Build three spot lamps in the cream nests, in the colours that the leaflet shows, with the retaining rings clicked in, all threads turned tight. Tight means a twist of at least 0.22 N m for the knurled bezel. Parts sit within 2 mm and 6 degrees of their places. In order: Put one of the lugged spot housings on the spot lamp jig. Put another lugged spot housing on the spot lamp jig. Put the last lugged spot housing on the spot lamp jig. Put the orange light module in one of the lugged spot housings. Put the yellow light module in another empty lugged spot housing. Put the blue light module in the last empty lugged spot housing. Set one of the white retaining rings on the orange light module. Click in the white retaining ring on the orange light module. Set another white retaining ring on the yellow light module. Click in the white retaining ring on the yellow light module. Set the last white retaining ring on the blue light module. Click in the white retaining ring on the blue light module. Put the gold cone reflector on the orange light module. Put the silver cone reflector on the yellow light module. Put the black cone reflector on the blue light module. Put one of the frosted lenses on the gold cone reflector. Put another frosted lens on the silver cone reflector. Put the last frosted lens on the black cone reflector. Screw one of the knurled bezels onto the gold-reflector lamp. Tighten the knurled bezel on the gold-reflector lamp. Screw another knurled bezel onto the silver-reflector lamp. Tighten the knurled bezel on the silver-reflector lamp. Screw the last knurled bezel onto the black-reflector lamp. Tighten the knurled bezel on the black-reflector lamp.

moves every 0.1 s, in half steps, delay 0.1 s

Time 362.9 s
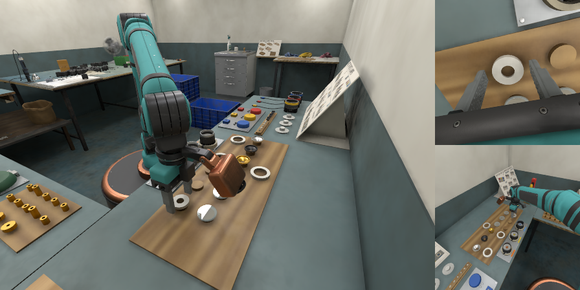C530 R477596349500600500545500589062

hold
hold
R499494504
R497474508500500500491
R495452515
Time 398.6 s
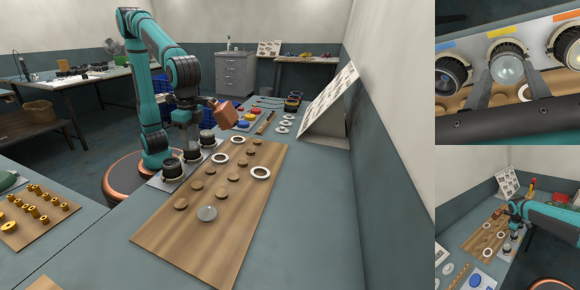C530 R478586404500600500545500589047

hold
R498498502500500500510
R498498502500500500508
hold
hold
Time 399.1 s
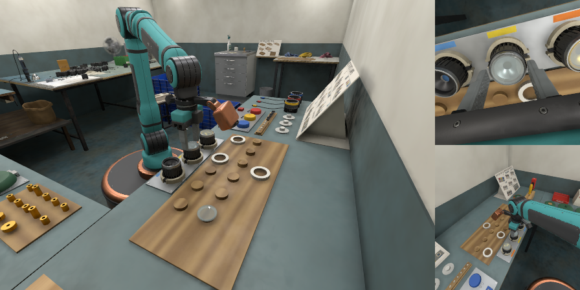C530 R478586404500600500545500589055

R501488492
R506474475
R513466441
R522466404
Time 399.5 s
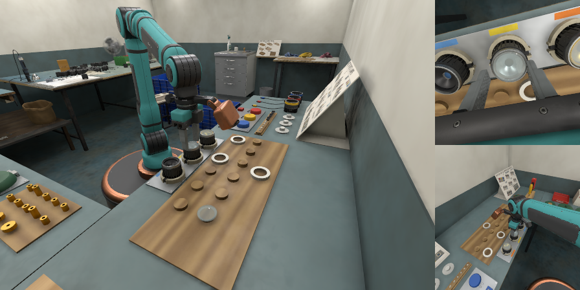C530 R479583401500600500545500589055

R528476375500500500509
R533488357
R534496350
R535504348
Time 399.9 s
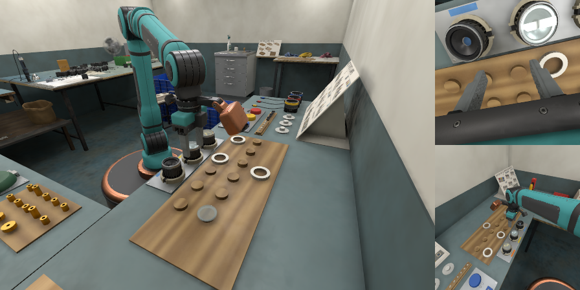C530 R484581381500600501545499589064

R534510350
R534518350
R534526352
R533538355
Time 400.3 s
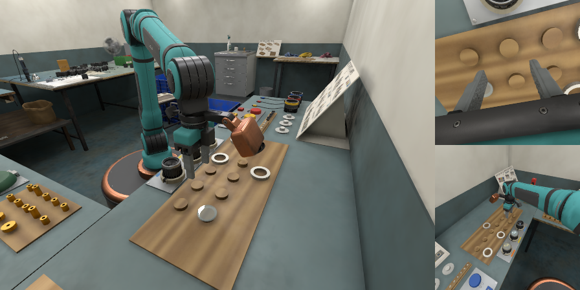C530 R489583358500600501546499589064

R530546375
R521550408
R513542443
R504526474
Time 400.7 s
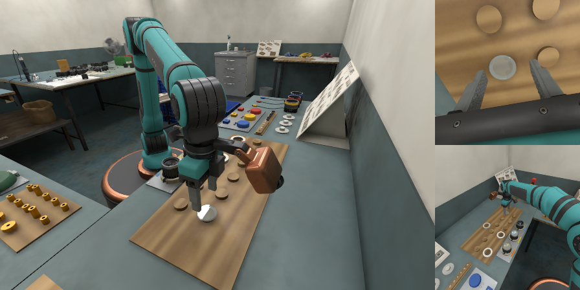C530 R494591341500600501545499589064

hold
hold
hold
hold
R500508502
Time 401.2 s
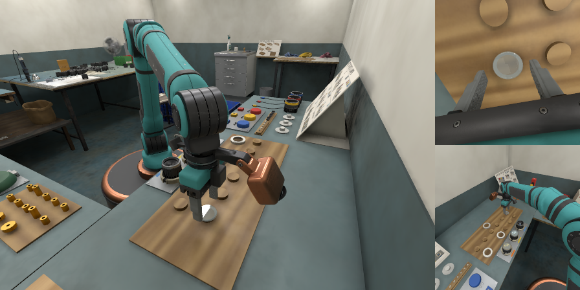C530 R494592340500600500545500589064

R500518502
R500524502
R500522502
R500514502
